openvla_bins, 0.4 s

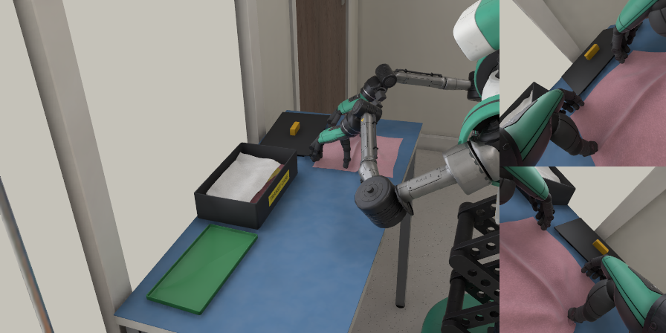R 318 -108 1839, 2 87 49, -99 -5 14, 75, tips 15 2 124, 21 91 125, 4 91 125, -12 92 122, -27 90 109. L 247 -21 1696, 2 85 52, 80 30 -53, 75, tips 14 -2 124, 21 -92 125, 4 -91 126, -13 -92 122, -27 -90 109. Base. Camera 849, -8 -87 -49

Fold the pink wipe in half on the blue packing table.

133 129 126 128 128 128 197 128 128 128 128 128 128 128 128 128 128 128 128 128 128 128 134 129 126 128 128 128 199 128 128 128 128 128 128 128 128 128 128 128 128 128 128 128 128 128 128
